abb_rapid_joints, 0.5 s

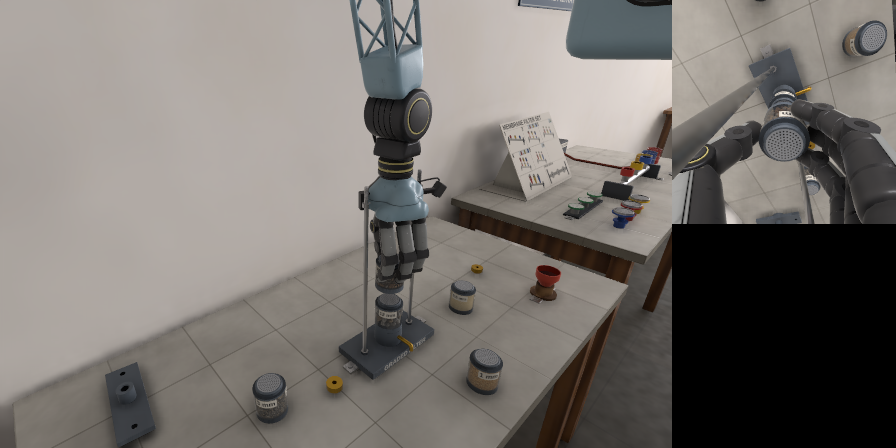R joints -8 66 -15 113 -100 -14 -64, 594 -60 196, 0 0 -100, -97 25 0, 50, tips 0 -37 176, 30 16 178, 0 36 178, -30 23 178. Torso joints 889. Base. Camera 107 344 568, 79 -46 -42, -51 -86 -2
MoveAbsJ [-7.6,65.5,-15.4,112.8,-100.2,-14.1,-64.0], vmax, fine, tool0;
g_MoveTo 49.8;
Set_thumb [0.0,-37.0,175.6];
Set_index [30.3,16.0,178.1];
Set_middle [0.0,36.1,178.2];
Set_ring [-30.3,22.9,177.8];
Set_torso [889.1];
Set_base [0.0,0.0,0.0];

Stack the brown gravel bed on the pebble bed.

MoveAbsJ [-5.7,66.7,-13.3,111.9,-97.4,-12.3,-67.5], vmax, fine, tool0;
g_MoveTo 34.8;
Set_thumb [0.0,-17.5,170.6];
Set_index [30.3,5.5,173.8];
Set_middle [0.0,25.2,175.9];
Set_ring [-30.3,13.1,174.9];
